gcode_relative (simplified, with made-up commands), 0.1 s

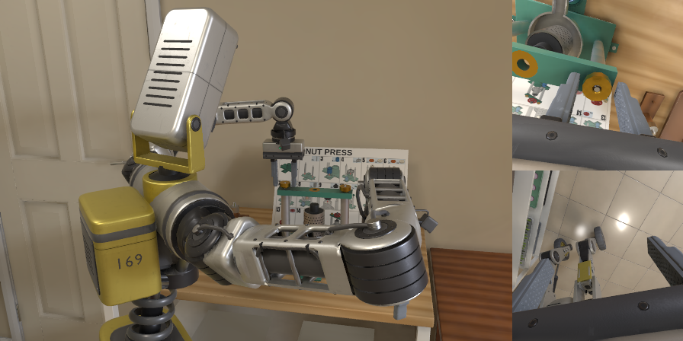R 330 -270 214, 0 0 -100, -7 -100 0, 110. L 463 318 235, 1 -1 -100, -78 63 -1, 42. Base. Camera -223 -931 720, 41 86 -30, 90 -44 -3

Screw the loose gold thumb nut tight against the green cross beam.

T2 G91 G1 X0.0 Y0.0 Z0.0 A0.0 B0.0 C10.9 S41.7
